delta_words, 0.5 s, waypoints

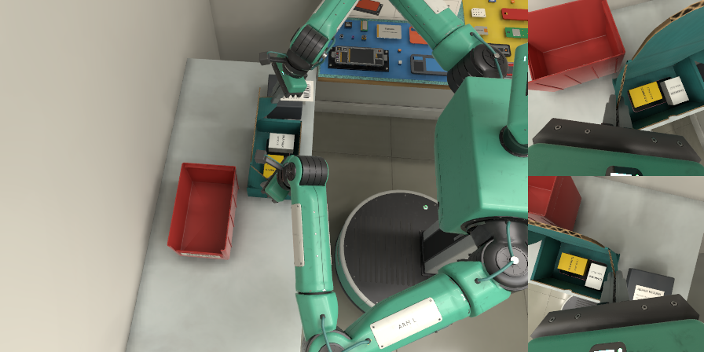R 5 980 661, -40 91 -10, -33 -4 94, 2. L -19 1005 412, -44 87 23, 54 5 84, 2. Base. Camera 1151, -2 92 40, 100 3 0

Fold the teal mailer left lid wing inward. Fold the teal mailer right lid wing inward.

R right 22 down 17 near 27 tipnear 4 cw 29 tipleft 11 close 2 L right 23 down 17 away 29 tipaway 8 ccw 30 tipleft 10 close 2 B500500500
